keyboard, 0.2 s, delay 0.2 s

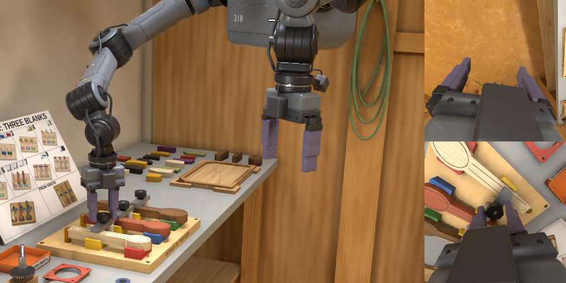R -246 502 1407, 0 100 0, -87 0 -50, 40. L 149 262 1074, 0 100 0, -59 0 81, 94. Base. Camera 1456, 1 22 98, 100 -4 0

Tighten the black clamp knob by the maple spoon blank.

R> q24
